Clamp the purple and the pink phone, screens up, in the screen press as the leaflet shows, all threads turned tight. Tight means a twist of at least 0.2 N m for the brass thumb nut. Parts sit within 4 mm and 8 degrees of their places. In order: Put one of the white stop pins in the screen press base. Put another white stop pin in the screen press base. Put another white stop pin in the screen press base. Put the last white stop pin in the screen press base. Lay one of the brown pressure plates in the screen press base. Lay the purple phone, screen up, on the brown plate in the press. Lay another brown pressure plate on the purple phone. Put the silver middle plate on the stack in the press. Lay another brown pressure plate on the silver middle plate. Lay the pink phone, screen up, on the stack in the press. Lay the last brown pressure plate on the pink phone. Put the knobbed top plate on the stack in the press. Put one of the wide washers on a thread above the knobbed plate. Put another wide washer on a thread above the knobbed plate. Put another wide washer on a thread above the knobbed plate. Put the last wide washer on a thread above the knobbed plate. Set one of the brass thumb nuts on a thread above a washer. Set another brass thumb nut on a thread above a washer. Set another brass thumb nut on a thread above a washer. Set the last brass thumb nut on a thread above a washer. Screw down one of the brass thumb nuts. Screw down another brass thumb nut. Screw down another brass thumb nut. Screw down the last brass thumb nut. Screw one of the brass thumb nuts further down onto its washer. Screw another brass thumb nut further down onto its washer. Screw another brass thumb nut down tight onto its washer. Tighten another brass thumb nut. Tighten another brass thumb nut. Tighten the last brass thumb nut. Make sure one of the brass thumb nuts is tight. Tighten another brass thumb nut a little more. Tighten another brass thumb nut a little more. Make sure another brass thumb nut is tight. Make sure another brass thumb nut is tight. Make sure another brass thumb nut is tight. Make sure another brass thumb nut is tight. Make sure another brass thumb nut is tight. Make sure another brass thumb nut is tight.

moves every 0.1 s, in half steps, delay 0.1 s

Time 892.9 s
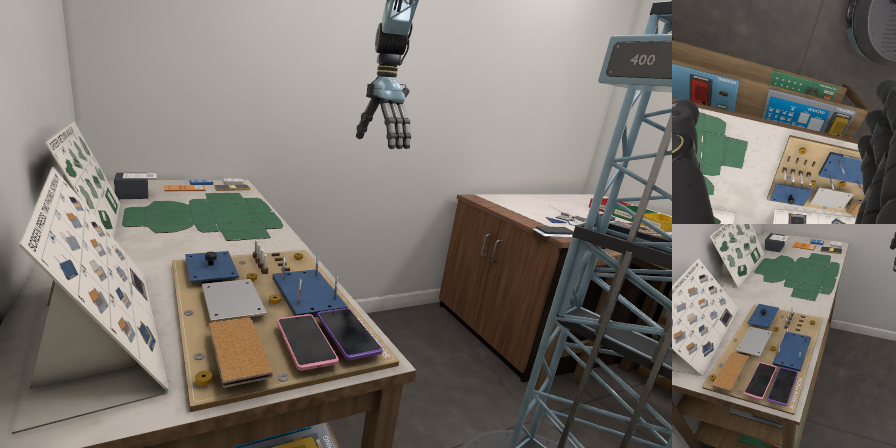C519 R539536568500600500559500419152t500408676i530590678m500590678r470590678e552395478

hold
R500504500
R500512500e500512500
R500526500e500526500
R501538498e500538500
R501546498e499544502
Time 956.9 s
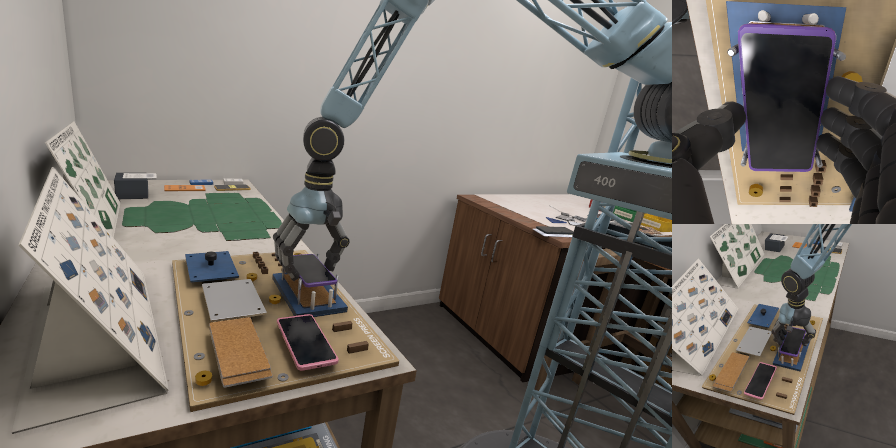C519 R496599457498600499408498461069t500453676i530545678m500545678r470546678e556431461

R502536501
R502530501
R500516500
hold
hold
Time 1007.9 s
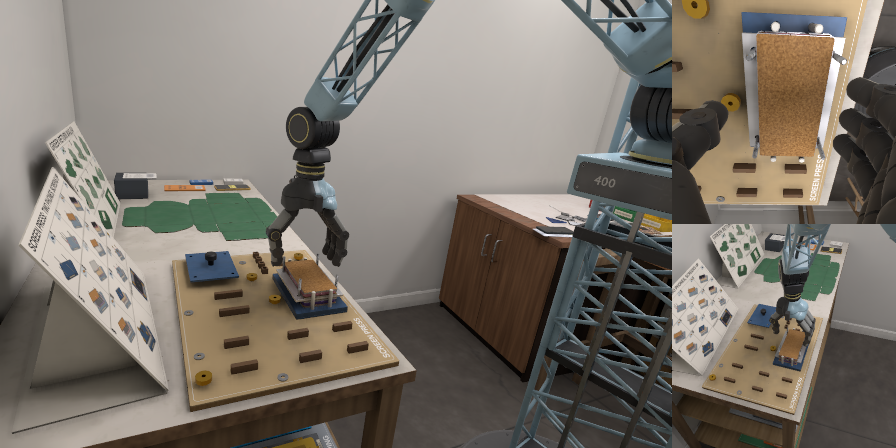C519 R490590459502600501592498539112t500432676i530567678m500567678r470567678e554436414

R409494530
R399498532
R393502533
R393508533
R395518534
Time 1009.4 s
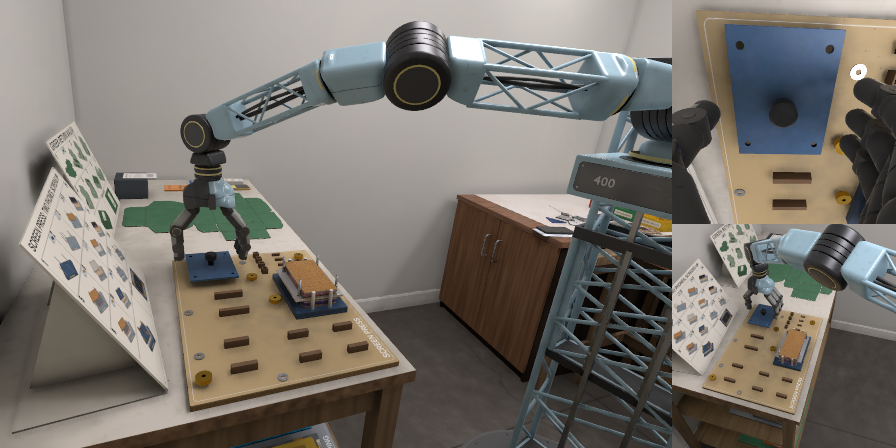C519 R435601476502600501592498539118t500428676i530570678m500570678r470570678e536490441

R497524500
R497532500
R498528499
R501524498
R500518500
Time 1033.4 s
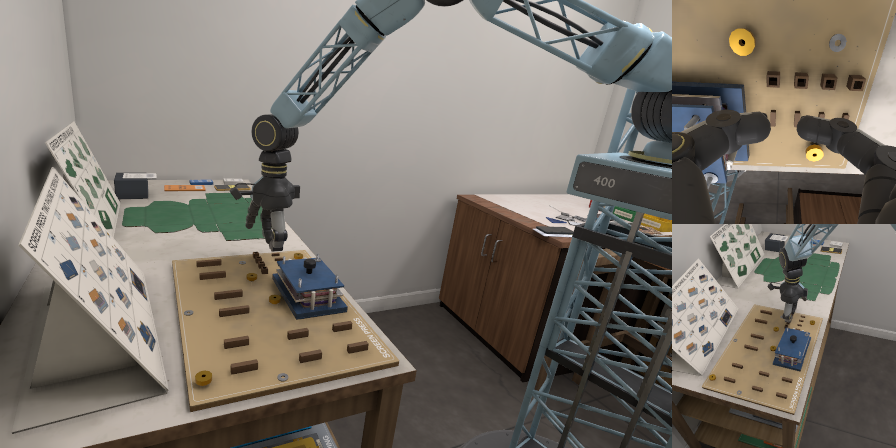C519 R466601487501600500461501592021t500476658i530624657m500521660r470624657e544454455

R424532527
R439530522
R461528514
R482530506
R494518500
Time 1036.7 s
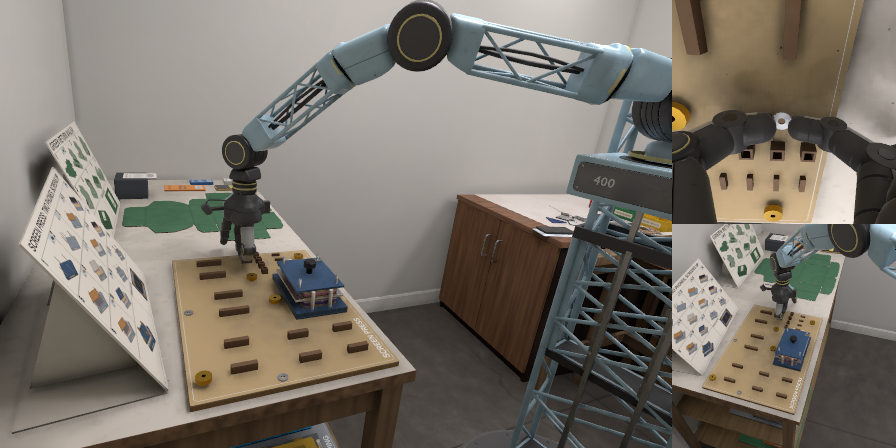C519 R452610492500600500460500592009t500481658i530612667m500513660r470612667e540471458

R544456461i500492505r500492505
R553460450i500493504r500492504
R562460445
R570458439
R572456438i500498501
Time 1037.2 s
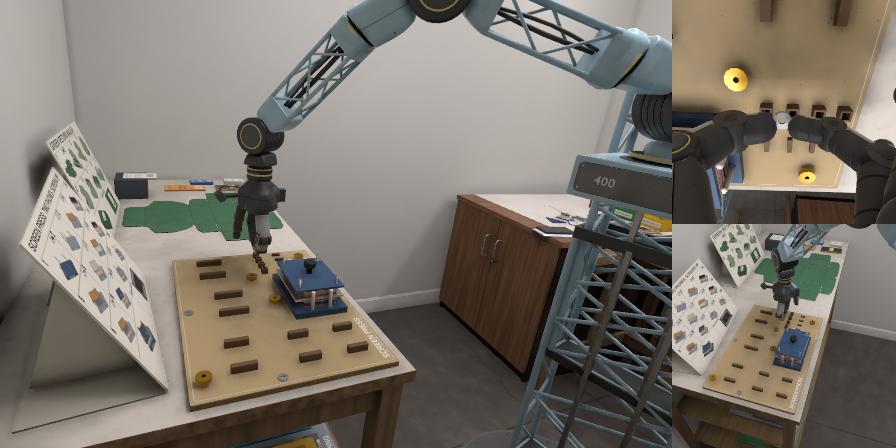C519 R463600482499600500461500592009t500481658i530602672m500514660r470601673e544453451

R568460439
R554470452
R538484464
R523502480
R511522491
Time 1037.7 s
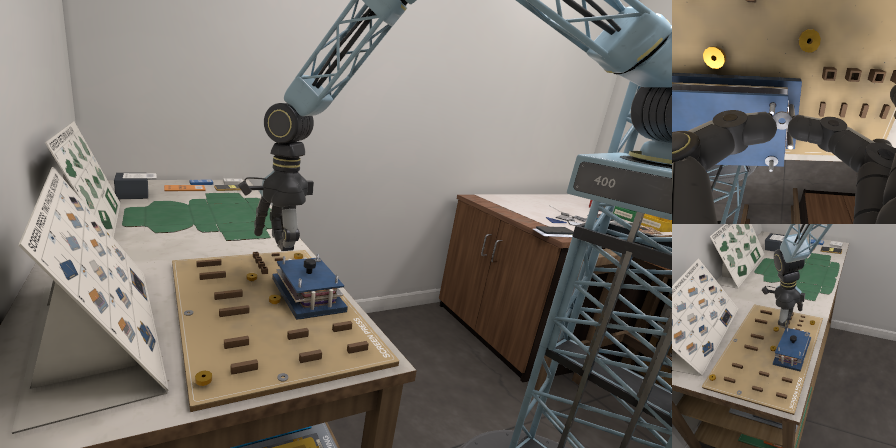C519 R479591468499600500461499592009t500481658i530600673m500514660r470600673e551435442

R501526498
hold
R500502500
hold
hold
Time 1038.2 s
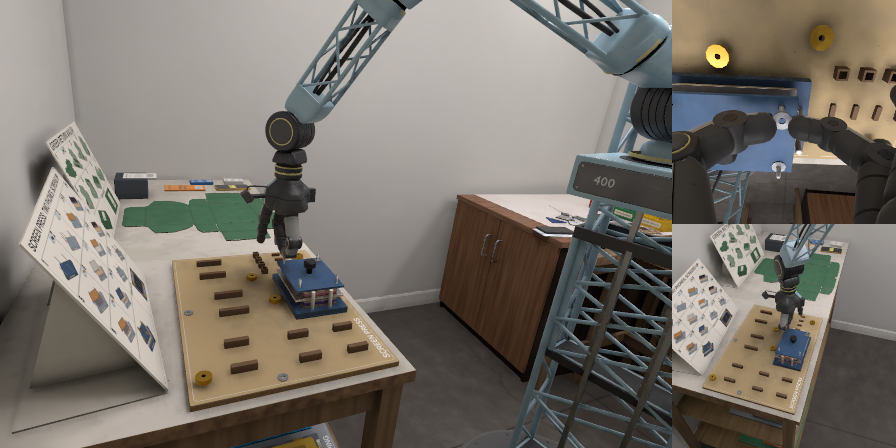C519 R480595467500600500461500592009t500481658i530600673m500514660r470600673e550437442

R500502500
R502506501
R503508500
R500508500
R500508500
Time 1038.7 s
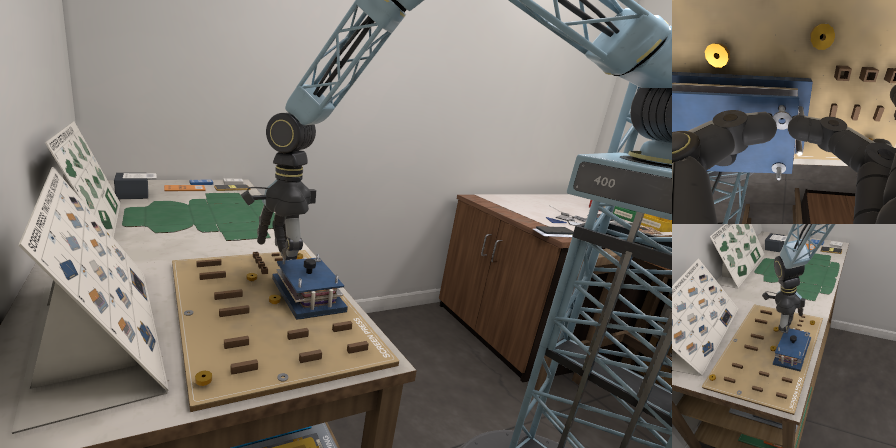C519 R481596467500600500461500592009t500481658i530600673m500514660r470600673e550438442

R500510500
R501512498
R501512498
R500512500
R500510500
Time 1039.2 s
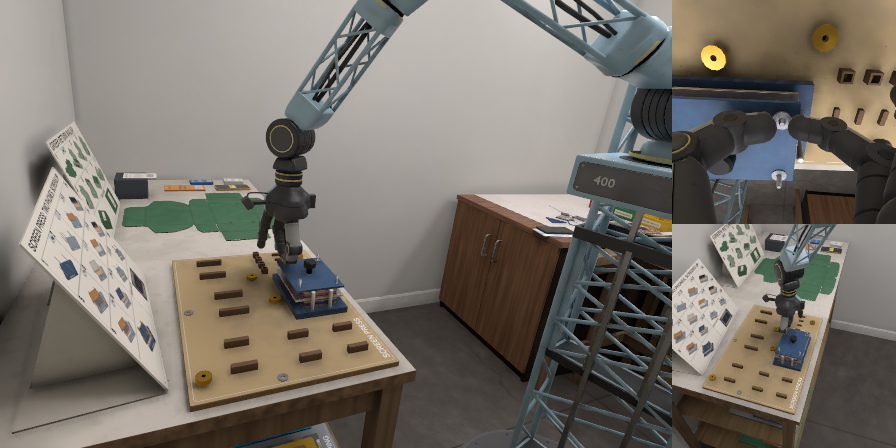C519 R481599467500600500461500592009t500481658i530600673m500514660r470600673e549439442

R500506500
hold
hold
R500500500t500502499m500496498
R500502500t500501499m500498499
Rt500499500m500501500
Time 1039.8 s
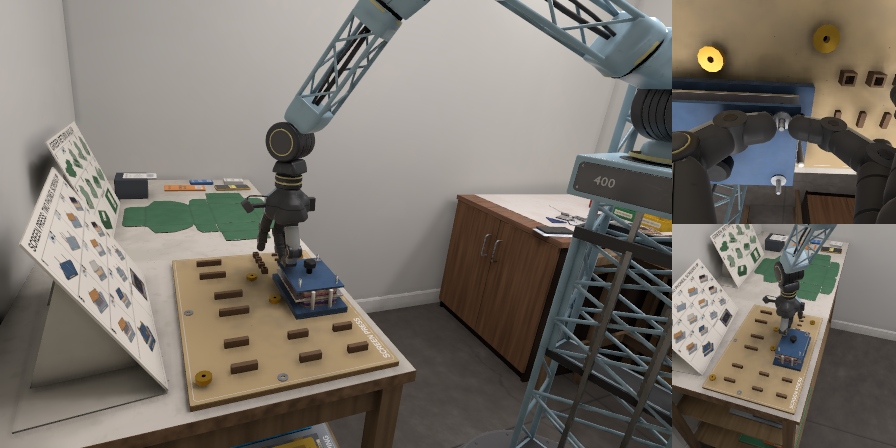C519 R481600467500600500461500592009t500481658i530600673m500514660r470600673e548440443

hold
Rt500498500m500502500
Rt500497500i500509495m500505500r500509495
Rt500494500i500516490m500507500r500514492
Rt500496500i500519488r500515491
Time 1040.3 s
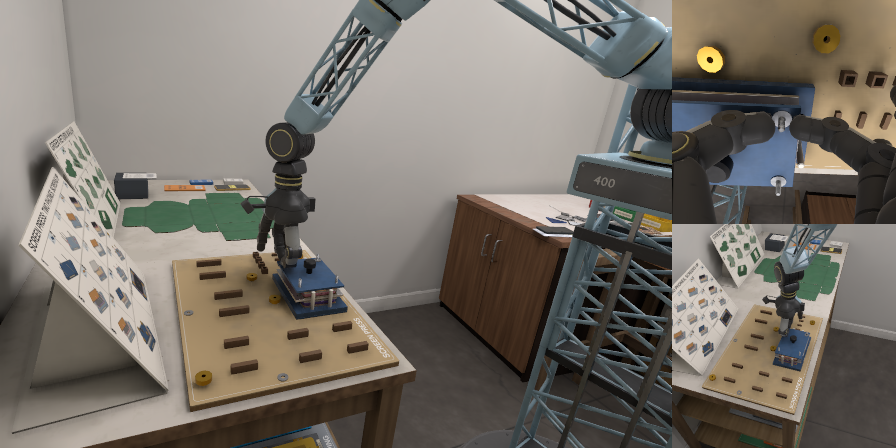C519 R481601467500600500461500592014t500479658i530604671m500517660r470604671e548441443

Rt500498500i500515489r500513491
R501496498i500509493r500511492
R501478498i500504496r500509493
R497462497i500505496
R483458486
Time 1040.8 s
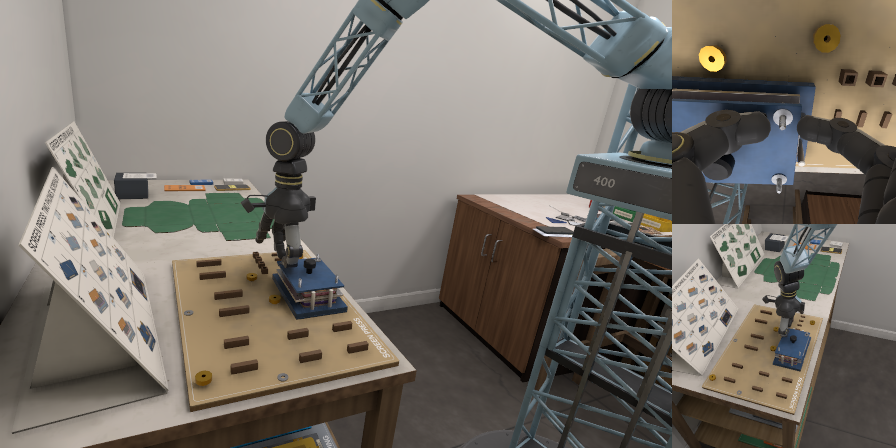C519 R480598467500600500461500592022t500476658i530620661m500521660r470623659e550438442

R468470470500498500500i500505496
R453490457500496500500i500502498r500501499
R447510452
R434524441500496500500
R425530434500496500500i500502498
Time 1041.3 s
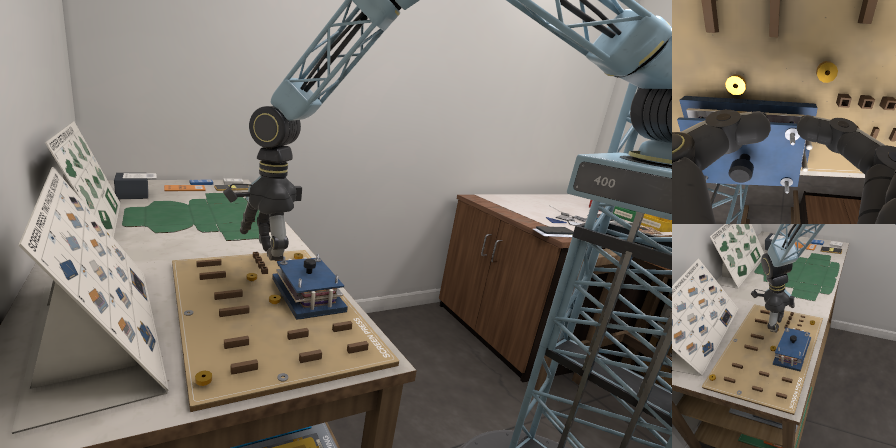C519 R470594457500600500459500591022t500476658i530623659m500521660r470624657e547444435

R420532427500496500500
R419532428500496500500
R420532427500494503500
R423532429500494503500
R433526437
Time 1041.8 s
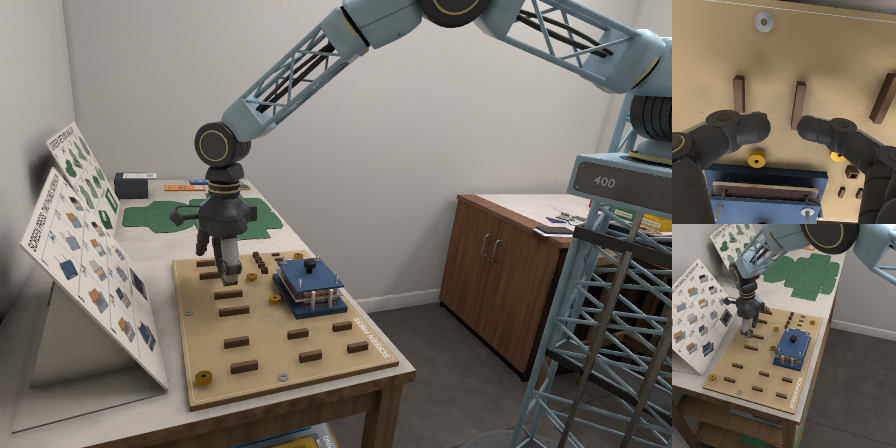C519 R448603438501600500454500589022t500476658i530623659m500521660r470625657e540467426

R444524452499498502500
R465526470
R482530484499498502500
R494520495
hold
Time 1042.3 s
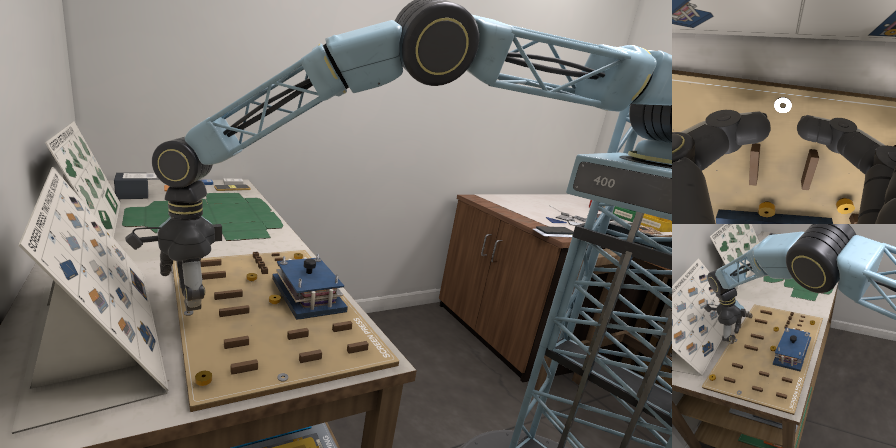C519 R438610429501600500453501588022t500476658i530623659m500521660r470625657e537483424

hold
R500498500
hold
R500502500
R502512501
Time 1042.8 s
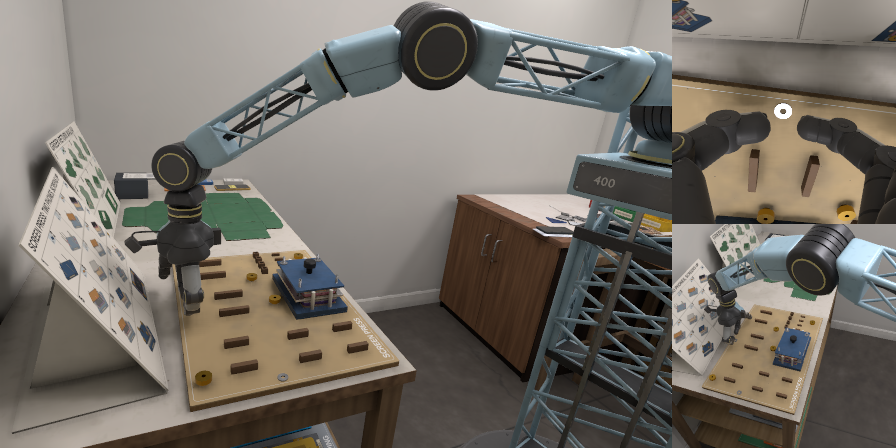C519 R438610429501600500453500588022t500476658i530623659m500521660r470625657e537483424

R503524500
R503528500
R500522500
R499510502500500503500
R500502500
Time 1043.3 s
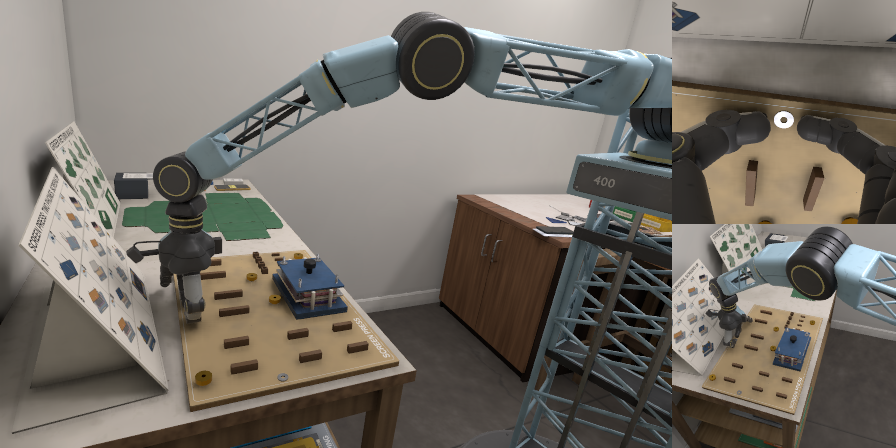C519 R438615429501600500453500588021t500476658i530623659m500521660r470625657e537486424

hold
hold
Rt500502500i500502498m500498500
Rt500505500m500495500
R500502500
Rm500495500
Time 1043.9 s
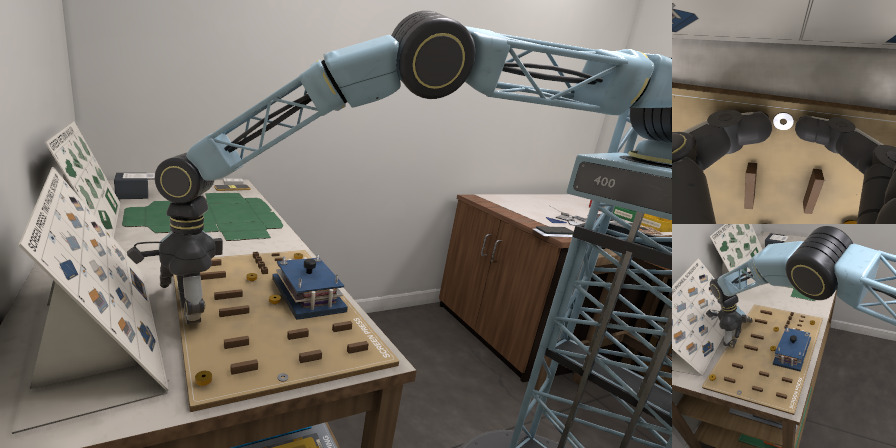C519 R438615429500600500453500588015t500479658i530622660m500518660r470625657e537486424

Rt500504500m500495500
Rm500495500
Rt500504500m500495500
Rt500501500m500498500
Rt500501499i500502498m500497498r500499501
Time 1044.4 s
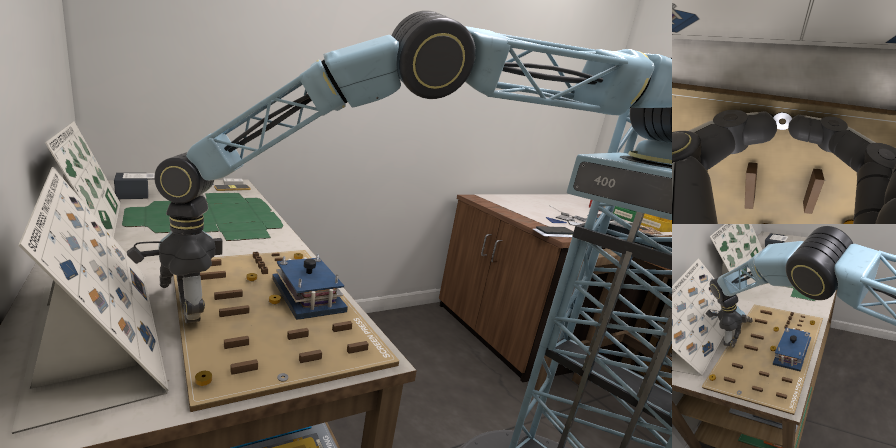C519 R438615429500600500453500588009t500482658i530622660m500514661r470625657e537486424

Rt500502498i500498502m500495497r500493506
R500502500i500495504
R500494500t500503498i500493505m500494497r500492506
R500484500i500493505r500492506
R503468500500498500500t500504498i500493505r500492506
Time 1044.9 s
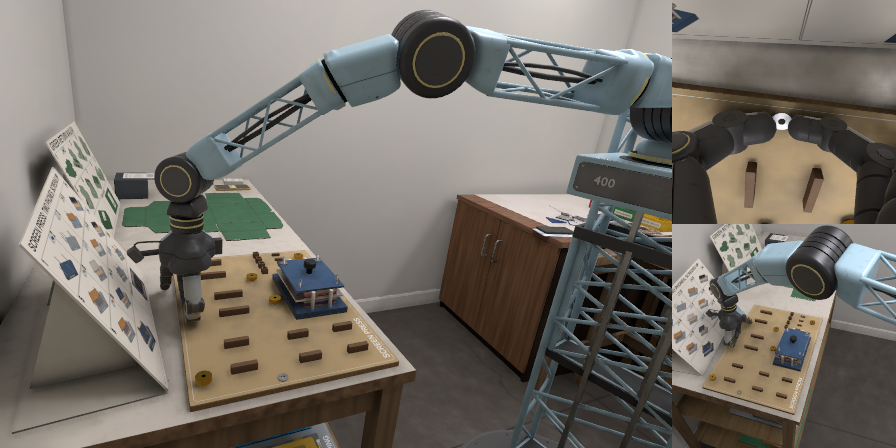C519 R438614429500600500453500588009t500481658i530614666m500514660r470616664e537484424

R512456502500494500500i500492505r500492505
R530456508500480500500i500492505r500492505
R552460510500466500500r500492505
R572466514501454498500i500494503r500492505
R584468516501446498500
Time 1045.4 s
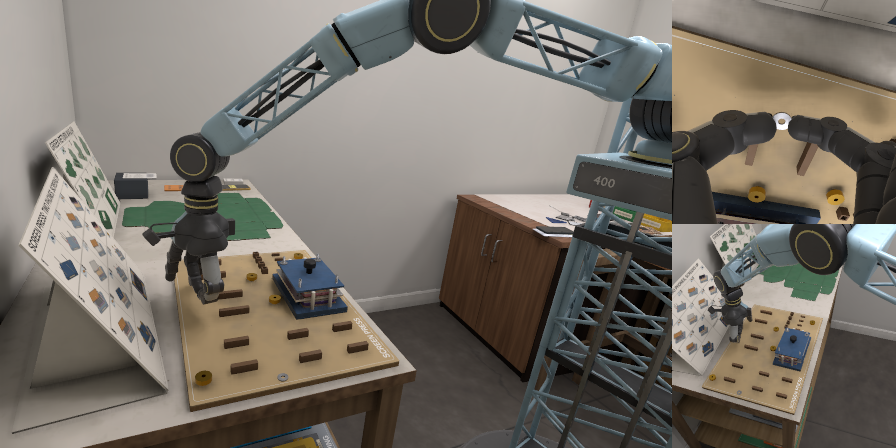C519 R448604431499600500433499575009t500481658i530605671m500514660r470604672e541464425

R595470521500440497500e528398535
R604466523500434497500i500498501r500498501e532398549
R607464523501430498500e538402548
R607466523501432498500e540410545
R600468522500436497500e539424544
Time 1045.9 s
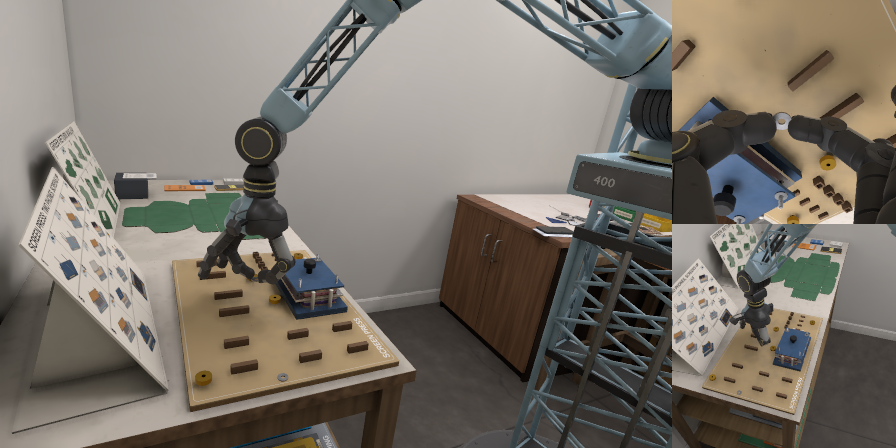C519 R475595436498600500403498523009t500481658i530601673m500514660r470600674e550436435

R591472520500442497500e536436541
R569482514500456497500
R546496511500470497500
R523516507501484496500
R507528504
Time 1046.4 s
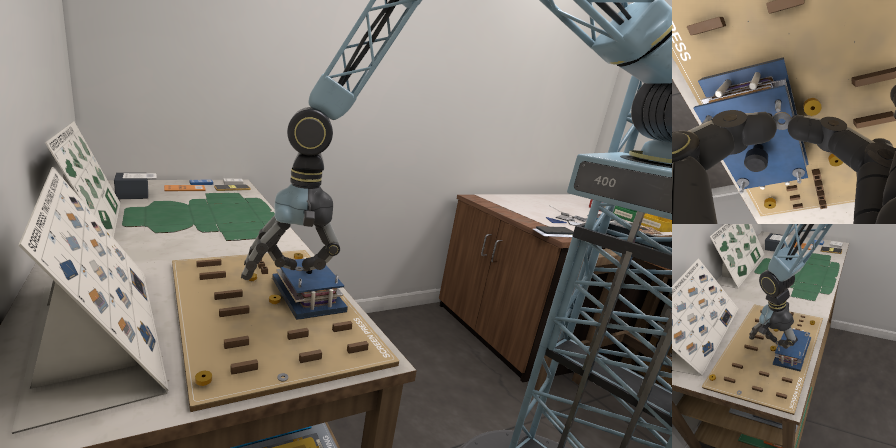C519 R492592440499600500401499486009t500481658i530601673m500514660r470600674e556426443

R500522500
hold
hold
hold
R498504499
